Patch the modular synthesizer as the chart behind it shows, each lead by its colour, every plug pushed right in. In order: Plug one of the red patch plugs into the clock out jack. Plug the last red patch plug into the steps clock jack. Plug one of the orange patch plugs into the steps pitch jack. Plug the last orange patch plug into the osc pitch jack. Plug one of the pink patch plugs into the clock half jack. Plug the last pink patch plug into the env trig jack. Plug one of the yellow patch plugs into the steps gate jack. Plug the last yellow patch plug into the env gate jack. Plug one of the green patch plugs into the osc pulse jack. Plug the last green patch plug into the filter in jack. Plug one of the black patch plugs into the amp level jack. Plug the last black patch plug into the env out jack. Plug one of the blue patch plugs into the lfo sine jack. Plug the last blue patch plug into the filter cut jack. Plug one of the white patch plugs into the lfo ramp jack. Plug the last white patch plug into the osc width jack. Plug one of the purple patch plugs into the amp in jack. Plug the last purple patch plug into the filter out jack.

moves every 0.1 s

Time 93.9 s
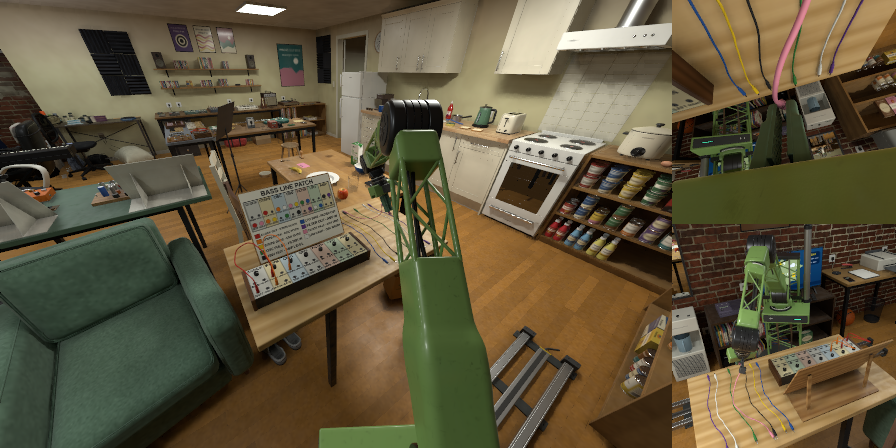C535 R559638467535583458583493556009e539530393 E498535

R470456554519496505500
R471454554520496505500
R472454554521496505500
R472454552521496504500
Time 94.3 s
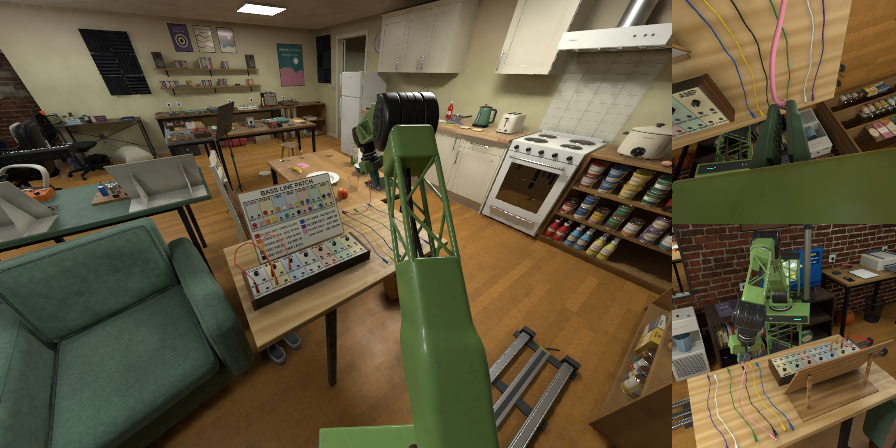C535 R546618491530594485581483557009e534527389 E498535

R473454551520496503500
R477454545519496503500
R482455538517495502500
R487456527514495501500
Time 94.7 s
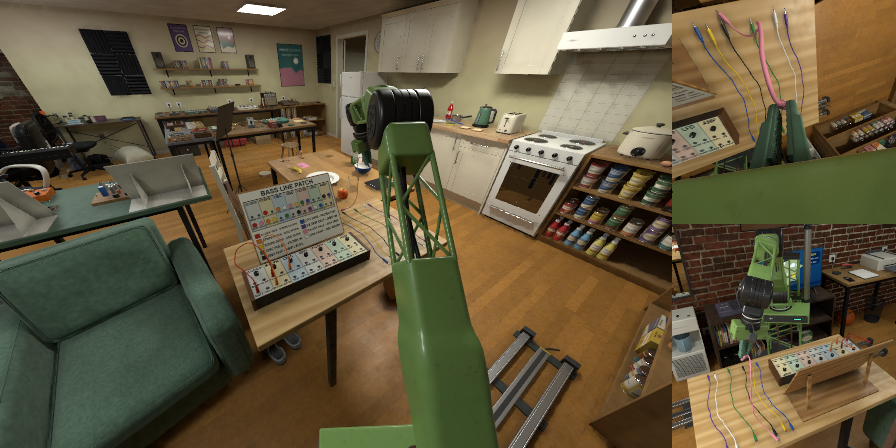C535 R536598510527596513578471555009e530525387 E498535

R492459519512496501500
R499460509509497501500
R504461501506497501500
R509464491503497500500
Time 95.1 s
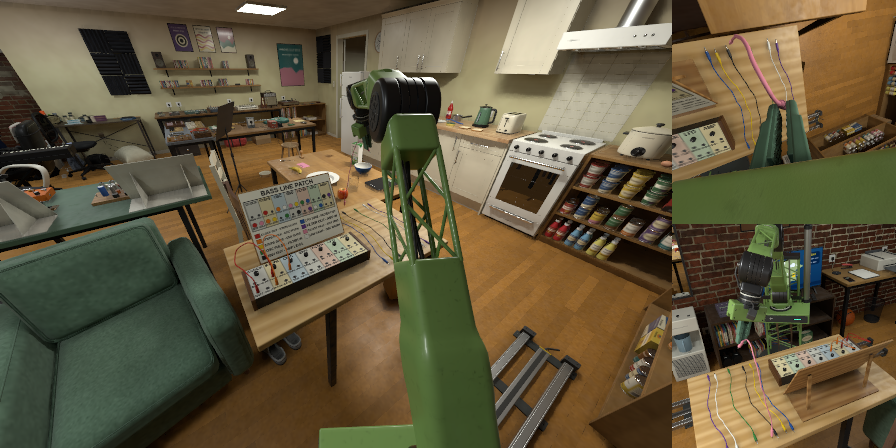C535 R536578514524593528575464555009e531520382 E498535

R514467482501497500500
R517470474498497500500
R520475469495497500500
R523480465493498499500
